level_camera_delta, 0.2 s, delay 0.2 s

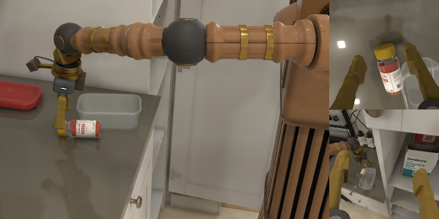R 99 391 1336, -91 35 -20, -9 32 94, 100. L -215 789 1087, -15 99 0, -1 0 100, 62. Camera 1768, 3 58 82, 100 -4 0

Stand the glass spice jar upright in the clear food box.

R500500500500500500500 L498539499500500501500
